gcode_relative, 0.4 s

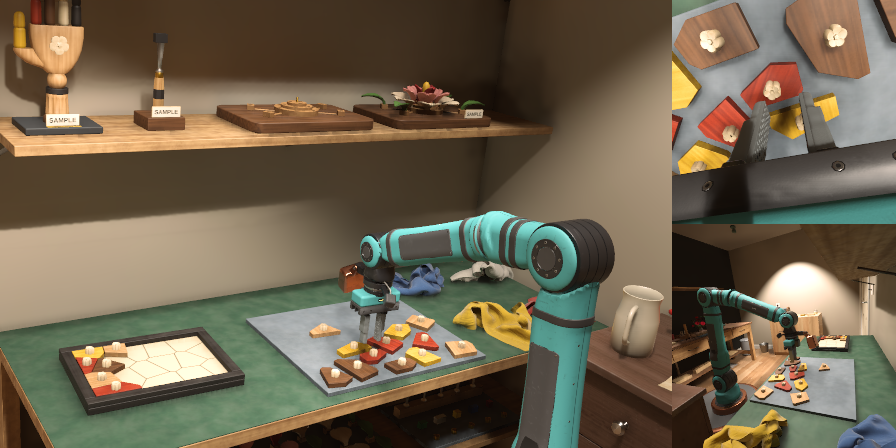R 620 -24 73, 1 0 -100, 9 100 0, 30. Camera -676 1107 896, 76 -58 -30, -58 -81 10

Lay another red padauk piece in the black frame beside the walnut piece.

G91 G1 X-1.9 Y-4.7 Z-11.1 A0.2 B0.0 C-0.1 S30.0
